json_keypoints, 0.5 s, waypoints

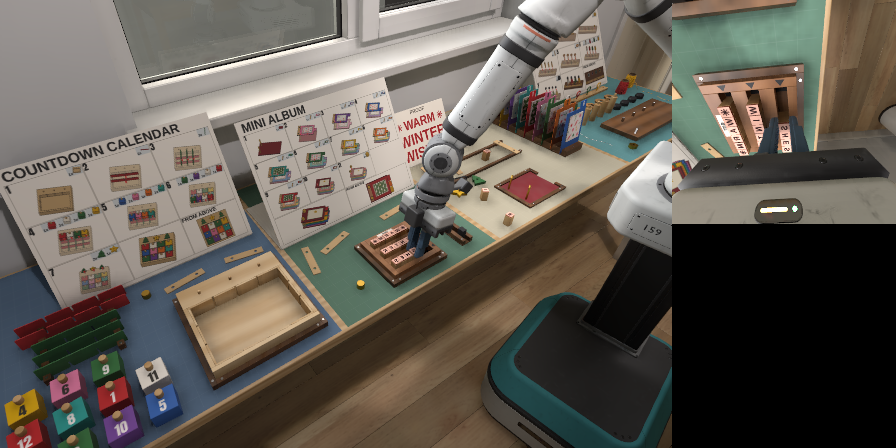R 456 -383 785, 18 -3 -98, 18 98 0, 15. Base. Camera 1018 -24 1416, -51 -56 -65, -72 69 -3
{"arm": {"points": [434.7, -379.5, 902.7, 452.8, -400.5, 784.6, 459.1, -366.4, 784.7]}, "base": [0.0, 0.0, 0.000]}

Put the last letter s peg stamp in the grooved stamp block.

{"arm": {"points": [434.7, -379.6, 898.9, 451.9, -406.4, 780.8, 460.0, -360.4, 780.8]}}
